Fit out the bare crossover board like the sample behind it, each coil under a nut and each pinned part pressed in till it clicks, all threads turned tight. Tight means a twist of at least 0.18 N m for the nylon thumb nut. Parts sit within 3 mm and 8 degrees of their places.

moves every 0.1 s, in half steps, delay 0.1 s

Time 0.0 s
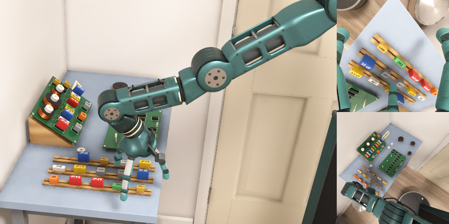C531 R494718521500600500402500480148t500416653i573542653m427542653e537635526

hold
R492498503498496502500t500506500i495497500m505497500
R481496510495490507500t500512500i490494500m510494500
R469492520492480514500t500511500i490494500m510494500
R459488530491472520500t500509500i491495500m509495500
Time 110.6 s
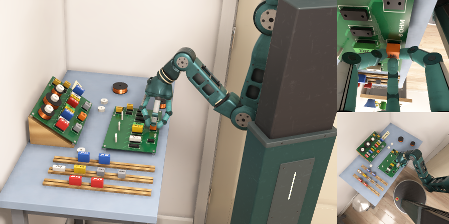C531 R505726601489592463584489447011t500482651i516509651m497502644e578706595

R500496502
hold
R500496502
hold
hold
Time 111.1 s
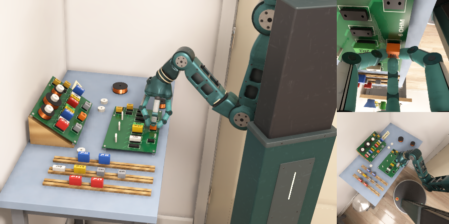C531 R505726601490592463584488447011t500482651i516509651m497502645e578706595

R501498504t500517491i479488487m513493490
Rt500499500i499500500m501500500
Ri501500500m499500500
Rt500499500i501501500m498501500
Rt500499500i501501500m498501500
Rt500498499i502501499m497502500
R500498500m498501500
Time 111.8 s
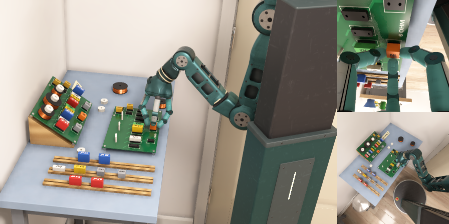C531 R505725602490592463584489447016t500479652i519511652m495503645e578706595

R500494500
R500482500m497502501
R498468498t500497501i503502501m488507504
R490454490t500492502i507504502m482510506
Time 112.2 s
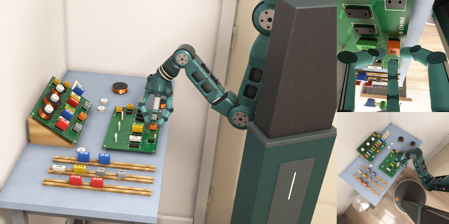C531 R505722602489592463584489447020t500477651i520511651m492505646e577706595

R478448480500500498500t500492501m484509505
R456468459t500494501i505503501m489506503
R434492439499500496500
R426504428499500496500m497502501
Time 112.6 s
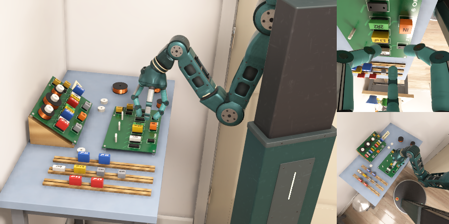C531 R498714596490592463584488447044t500469652i526515652m475514651e567704597

R423504427499500496500
R424504429
R424504429500500498500
R424504431500500498500
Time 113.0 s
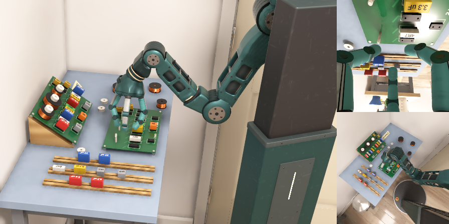C531 R481715580493593463584485447046t500468653i527516652m473516652e554701593

R424502431500500498500
R426504430500500498500
R426504430500500498500
R434504439500500498500
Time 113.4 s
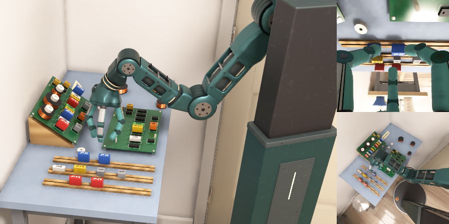C531 R465716565496593463583482448046t500468653i527516652m473516652e540694586

R446502449500502498500
R463506466
R478508480
R490504492
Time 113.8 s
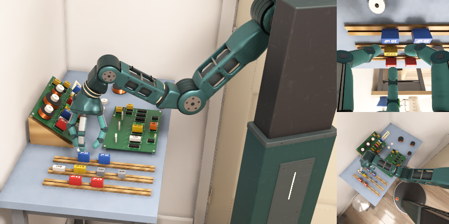C531 R454718555498593463583481447046t500468653i527516652m473516652e530686581

R498500498
hold
hold
R500514500
R500528500
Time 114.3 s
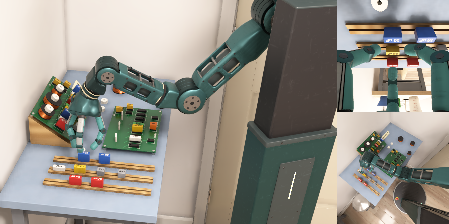C531 R454718554497593463583481447046t500468653i527516652m473516652e530685580

R500534502
R500528502
R502518502
hold
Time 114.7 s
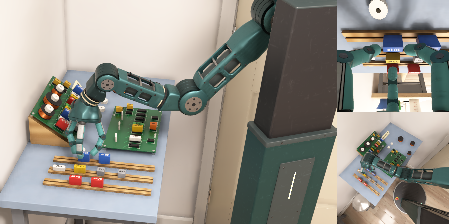C531 R453724555497593463583481447046t500468653i527516652m473516652e531687580

R500500500
Rt500503500i498499500m502499500
Rt500509500i493496500m507496500
Rt500503499i496498499m504498499
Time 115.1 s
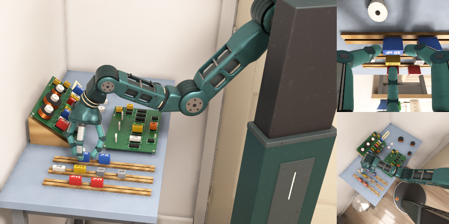C531 R453725555497593463583481447044t500470653i526515652m474515652e532687580

Rt500514494i482489492m518490492
Rt500526486i468481479m530483480
Rt500534480i460477469m536479471
Rt500533481i461478470m523487481
